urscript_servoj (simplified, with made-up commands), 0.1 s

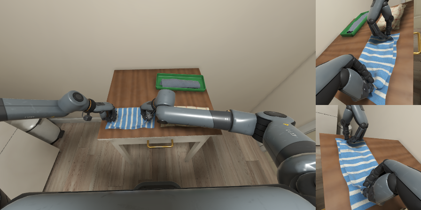R joints 44 39 -73 108 40 -54 43, 473 44 833, -20 3 -98, 74 66 -13, 0, tips 18 42 122, 24 58 125, 6 56 124, -13 52 121. L joints 72 80 -117 99 -36 17 122, 473 241 833, -19 -3 -98, -71 70 12, 0, tips 17 -41 121, 24 -55 124, 6 -55 123, -13 -52 121. Torso joints 694. Base. Head -2 54. Camera 123 -2 1439, 59 -2 -81, -3 -100 0
right: servoj([0.7757, 0.6727, -1.2758, 1.8894, 0.6977, -0.9496, 0.7538])
right: rq_move(255)
right: set_thumb([0.018, 0.042, 0.122])
right: set_index([0.024, 0.058, 0.125])
right: set_middle([0.006, 0.056, 0.124])
right: set_ring([-0.013, 0.052, 0.121])
left: servoj([1.2574, 1.3941, -2.0368, 1.7266, -0.6330, 0.3048, 2.1318])
left: rq_move(255)
left: set_thumb([0.017, -0.041, 0.121])
left: set_index([0.024, -0.055, 0.124])
left: set_middle([0.006, -0.055, 0.123])
left: set_ring([-0.013, -0.052, 0.121])
set_torso([0.694])
set_base([0.000, 0.000, 0.0000])
set_head([-0.0286, 0.9421])

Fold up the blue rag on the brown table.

right: servoj([0.7218, 0.6789, -1.2924, 1.9121, 0.5234, -0.9182, 0.7992])
right: set_thumb([0.019, 0.052, 0.118])
right: set_index([0.023, 0.049, 0.121])
right: set_middle([0.006, 0.053, 0.123])
left: servoj([1.1501, 1.4320, -1.9522, 1.7784, -0.6233, 0.1970, 2.0275])
left: set_thumb([0.019, -0.048, 0.118])
left: set_index([0.024, -0.049, 0.121])
left: set_middle([0.006, -0.053, 0.122])
set_base([0.000, 0.000, -0.0001])
set_head([-0.0309, 0.9426])
